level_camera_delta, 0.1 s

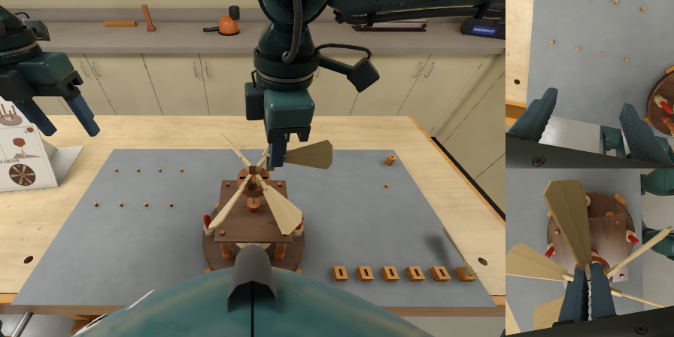R 36 232 242, 0 100 0, 7 0 -100, 5. L -328 233 316, 0 100 0, 100 0 -1, 70. Base. Head 0 47. Camera 523, 0 73 68, 100 0 0

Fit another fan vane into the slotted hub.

R492508502501507501495 L501500500
